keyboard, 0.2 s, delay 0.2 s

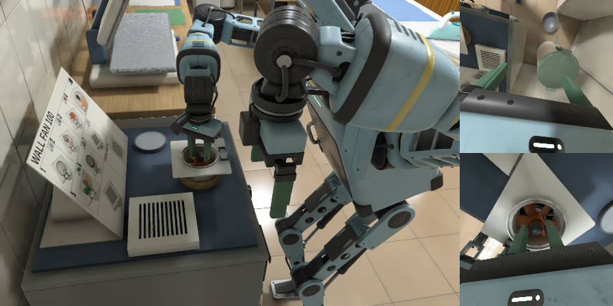R -56 685 846, 1 100 0, -89 0 45, 36. L 71 380 415, 0 100 0, 17 0 -99, 110. Base. Camera 1630, 3 62 78, 100 -4 0

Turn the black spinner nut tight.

R> q24
